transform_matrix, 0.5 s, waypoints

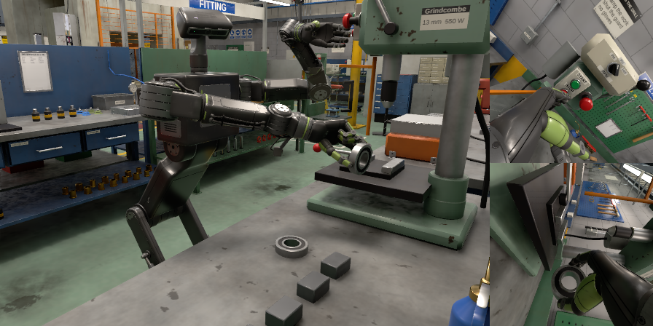R 669 -98 207, 87 -6 -49, 16 97 17, 69, tips 15 8 125, 24 92 127, 6 92 125, -10 43 56, -22 41 51. L 472 94 533, 53 -84 -8, -84 -54 7, 96, tips 15 12 123, 21 -106 124, 4 -106 125, -13 -107 122, -28 -104 102. Camera 1001 -984 447, -59 76 -27, 79 62 0
right matrix: -0.471 0.157 0.868 0.669 0.223 0.973 -0.056 -0.098 -0.853 0.167 -0.494 0.207; gripper: 0.069; thumb: 0.015 0.008 0.125; index: 0.024 0.092 0.127; middle: 0.006 0.092 0.125; ring: -0.010 0.043 0.056; little: -0.022 0.041 0.051
left matrix: 0.100 -0.841 0.532 0.472 -0.034 -0.537 -0.843 0.094 0.994 0.066 -0.082 0.533; gripper: 0.096; thumb: 0.015 0.012 0.123; index: 0.021 -0.106 0.124; middle: 0.004 -0.106 0.125; ring: -0.013 -0.107 0.122; little: -0.028 -0.104 0.102

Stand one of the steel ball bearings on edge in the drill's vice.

right matrix: -0.458 -0.005 0.889 0.673 0.000 1.000 0.006 -0.046 -0.889 0.003 -0.458 0.209; gripper: 0.054; thumb: 0.019 0.067 0.103; index: 0.021 0.065 0.126; middle: 0.005 0.054 0.115
left matrix: 0.098 -0.841 0.532 0.472 -0.034 -0.537 -0.843 0.095 0.995 0.064 -0.081 0.534
